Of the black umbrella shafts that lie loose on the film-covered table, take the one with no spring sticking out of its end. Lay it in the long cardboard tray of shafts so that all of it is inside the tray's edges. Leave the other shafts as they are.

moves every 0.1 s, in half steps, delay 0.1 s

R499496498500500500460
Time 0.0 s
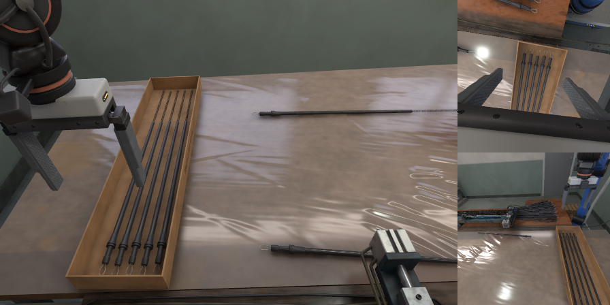C543 R442588333500600500400500498128

R514498499500508500460
R540504500500520500460
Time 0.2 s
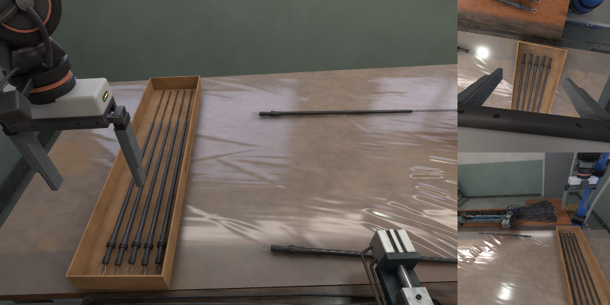C543 R443588333500600500400500499128

R561508502500530500500
R571510502500534500460
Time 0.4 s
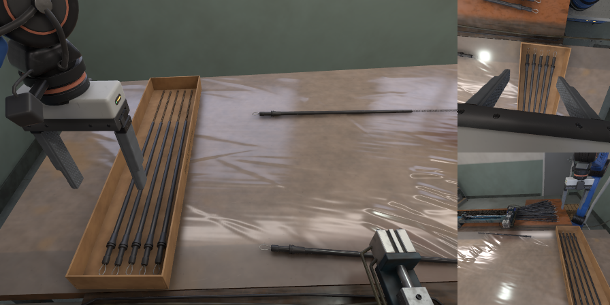C543 R450590333500600500401500511088

R574512502502536499460
R574514502500536497485
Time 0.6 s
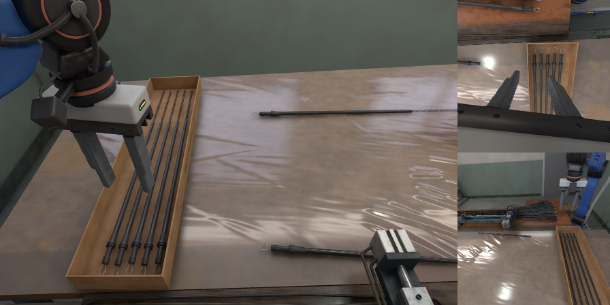C543 R456591333499600500402499521048

R574516502499536498500
R572518503500536500500
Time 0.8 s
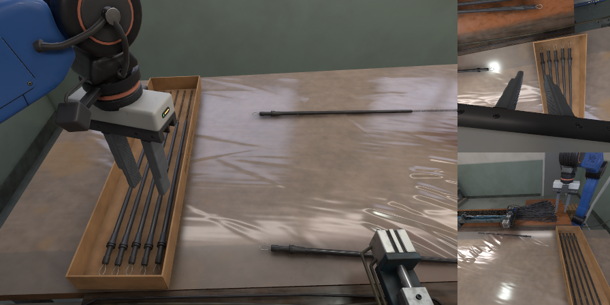C543 R464593334500600500406500534044

R571520502500538500500
R571520502500538497500
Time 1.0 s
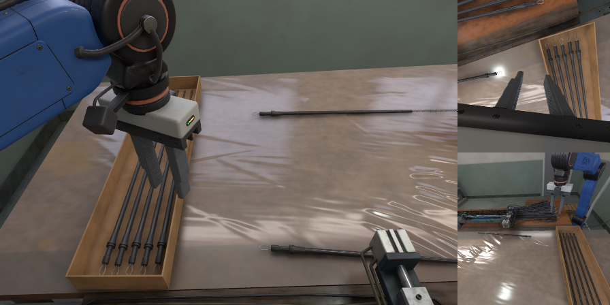C543 R472595334499600500411499546044

R571522502500536497500
R571526502500536500500
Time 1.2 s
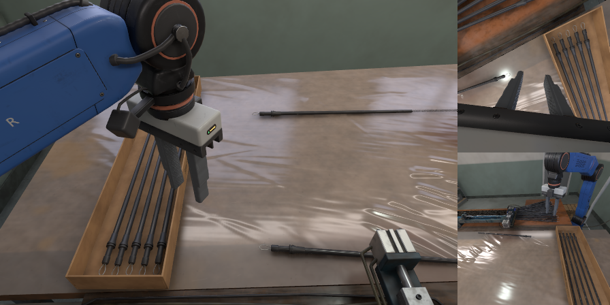C543 R480598335500600500419500558044

R571528502500536500500
R568530501499536498500
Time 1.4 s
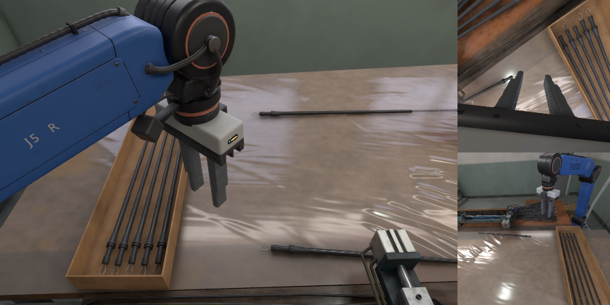C543 R488601335499600500427499569044

R566532501500536497500
R564534502502536499500
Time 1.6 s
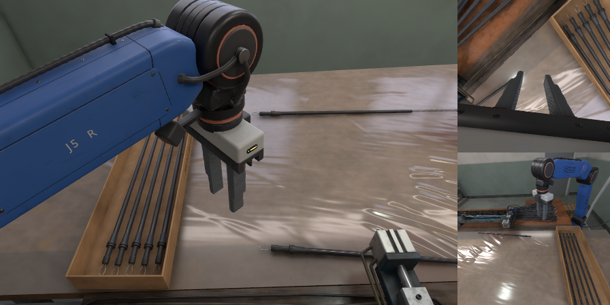C543 R495605336500600499437500578044

R564536502502536499500
R562540503499536498500
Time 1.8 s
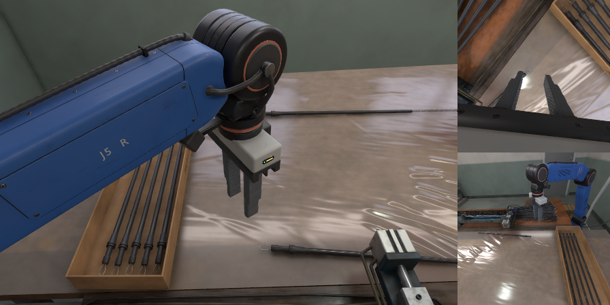C543 R502609336499600500448500586044

R561542502499538498500
R560544500500538500500
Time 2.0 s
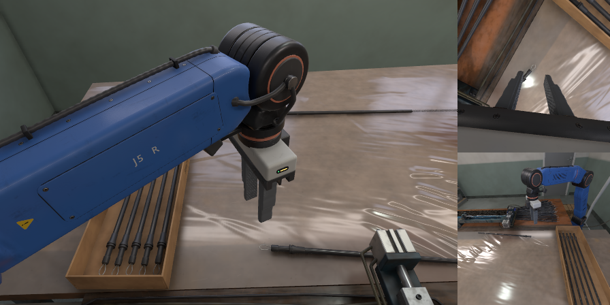C543 R511616337500600499464500593044

R556546501502536499500
R554548502502536499500
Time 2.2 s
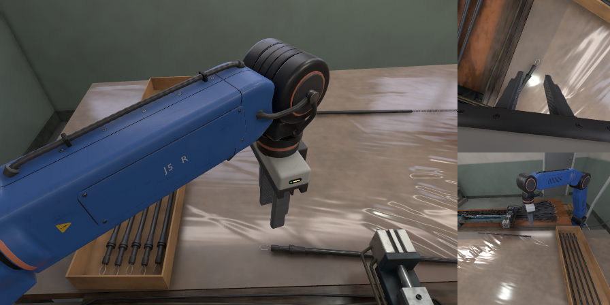C543 R516619337499600500474500597044

R551550502500536500500
R548552501499534498500
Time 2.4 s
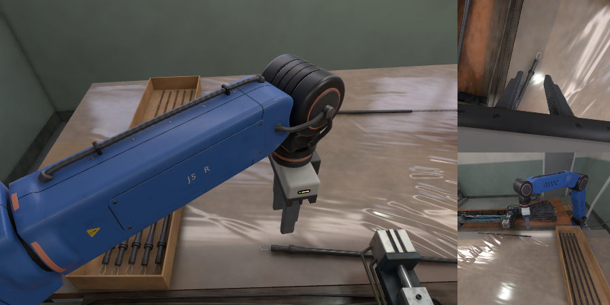C543 R523627337499600500491500600044

R538546501500530497500
R529534498502524499500
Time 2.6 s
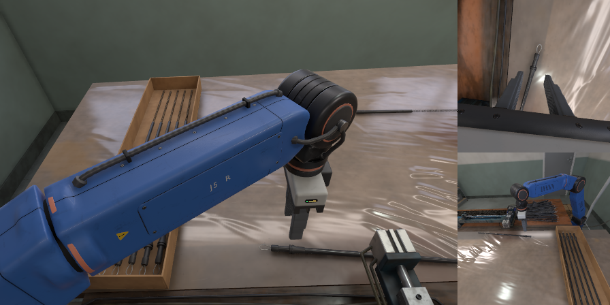C543 R527631337500600499500501600044

R519520498502516499500
hold
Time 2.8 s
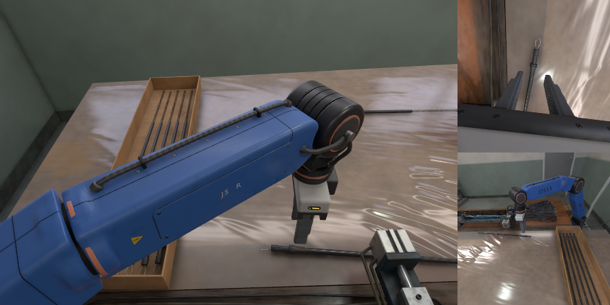C543 R530635337500600500508500600044

hold
hold
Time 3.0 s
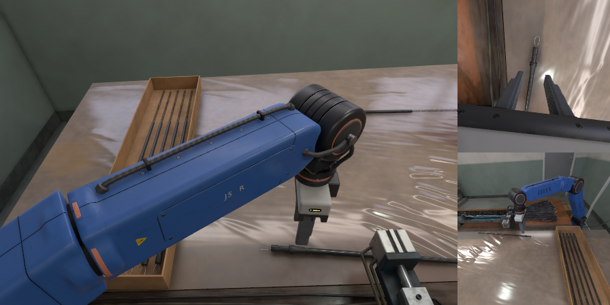C543 R530636338500600500509500600044

R499496498
hold
R498492497
hold
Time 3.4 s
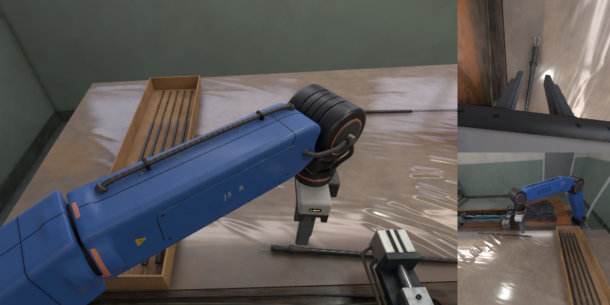C543 R530636338500600500509500600044

hold
hold
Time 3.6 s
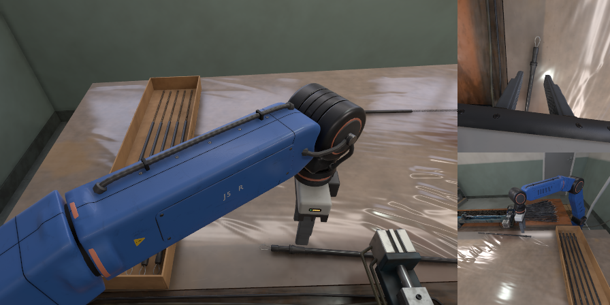C543 R530635337500600500509500600044

R515506496
R532516493
R550530493498500501500
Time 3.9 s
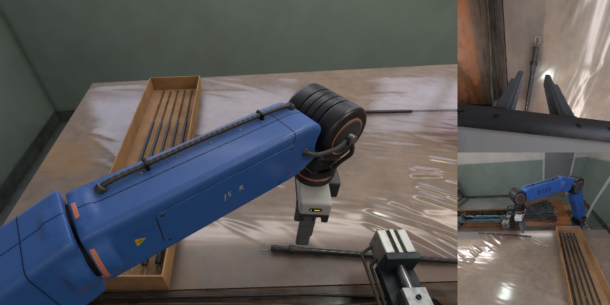C543 R531636337500600500509500600044

R556536491
R551548492
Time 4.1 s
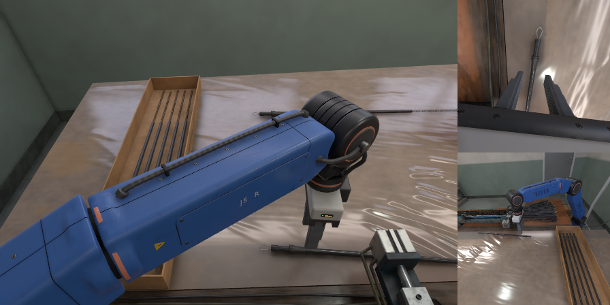C543 R537639337500600500509500600044

R540550493
R522548496
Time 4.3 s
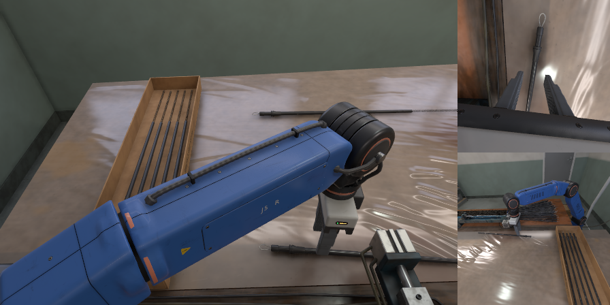C543 R542645336499600499509501600044

R510542497
R503530498
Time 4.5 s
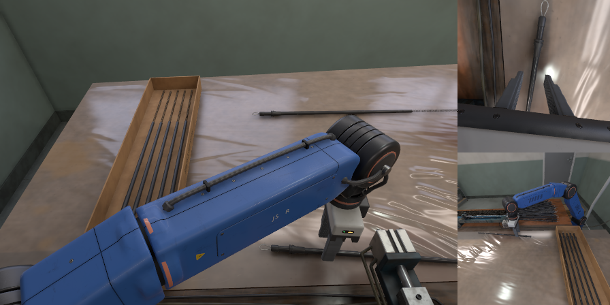C543 R545651336499600499509501600044

R499520498
hold
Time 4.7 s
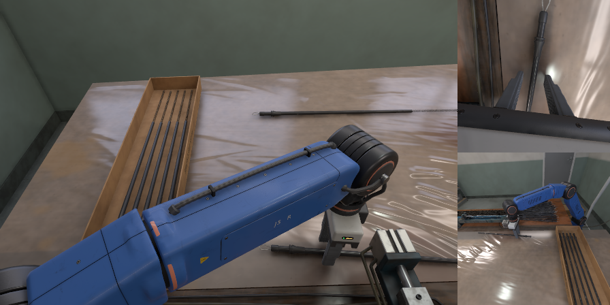C543 R546655335500600499509501600044

R499498498
hold
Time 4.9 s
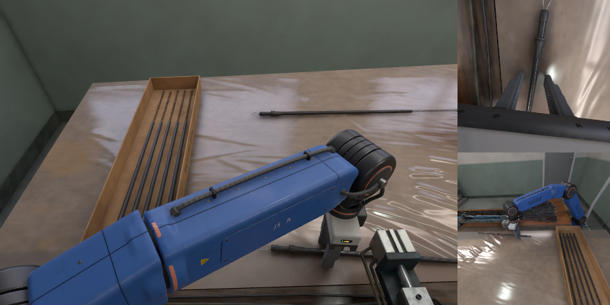C543 R546656335500600499509501600044

R499496498500500500460
R497494500500500500460
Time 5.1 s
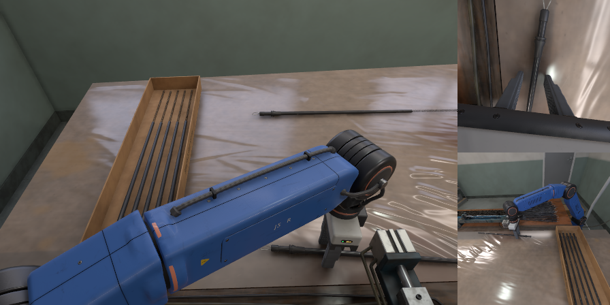C543 R546656335500600499509501600044

R499494498502500499460
hold
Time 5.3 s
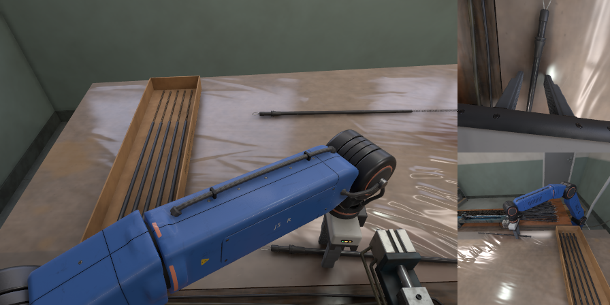C543 R546656335500600499509501600044

R499494498500500500474
hold
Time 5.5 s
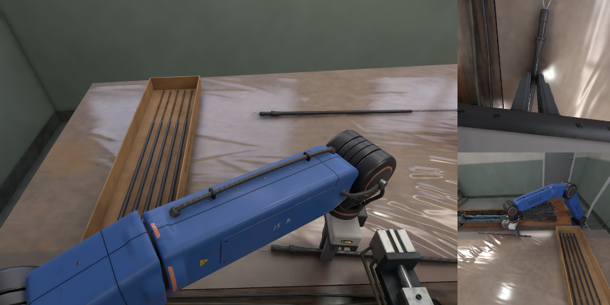C543 R546656335500600500509500600013

hold
hold
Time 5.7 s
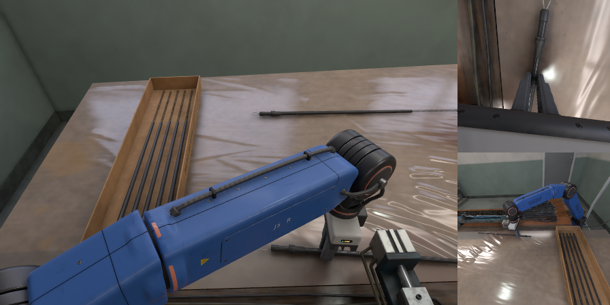C543 R546656335500600499509501600013

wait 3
R488478507
R475460516500498500500
